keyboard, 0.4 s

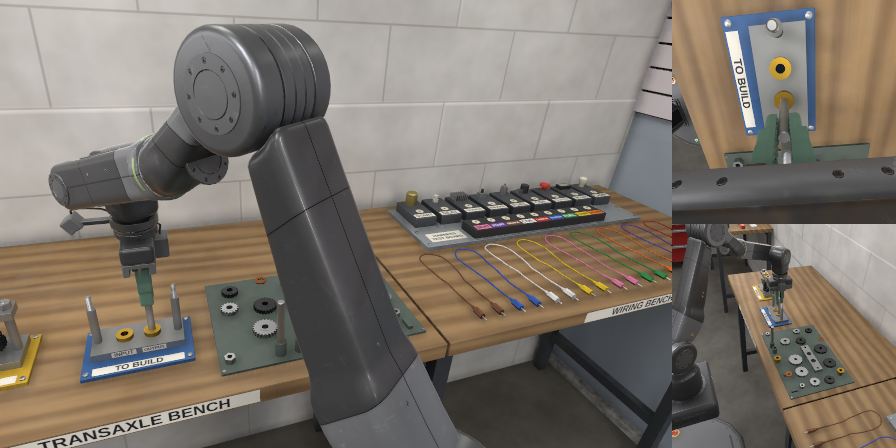R -294 467 624, 0 100 0, -35 0 94, 11. Base. Camera 564, 3 45 89, 100 -6 0

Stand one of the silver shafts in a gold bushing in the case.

> w1 z11
